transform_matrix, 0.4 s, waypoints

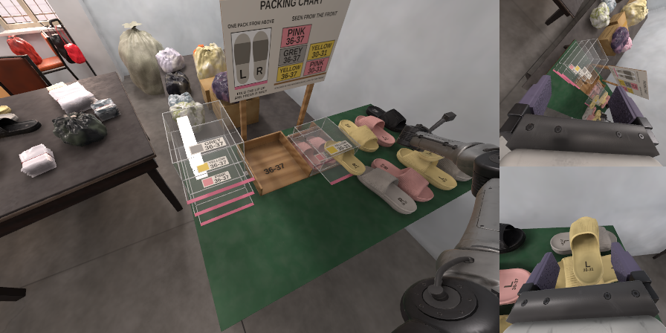R 198 -976 152, -37 -86 -34, -92 30 26, 85. L 505 168 654, 55 -33 -76, 30 -77 56, 94. Base. Head -36 52. Camera 221 -44 659, 50 -36 -79, -59 -81 0
right matrix: 0.126 -0.919 -0.374 0.198 -0.406 0.296 -0.864 -0.976 0.905 0.260 -0.336 0.152; gripper: 0.085
left matrix: 0.775 0.304 0.554 0.505 0.542 -0.772 -0.333 0.168 0.326 0.559 -0.763 0.654; gripper: 0.094
base: 0.000 0.000 0.000
head: -0.628 0.906

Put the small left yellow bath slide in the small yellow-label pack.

right matrix: 0.134 -0.919 -0.372 0.175 -0.425 0.286 -0.859 -0.995 0.895 0.273 -0.352 0.097
left matrix: 0.775 0.305 0.554 0.505 0.542 -0.772 -0.333 0.168 0.326 0.559 -0.763 0.654
head: -0.628 0.909
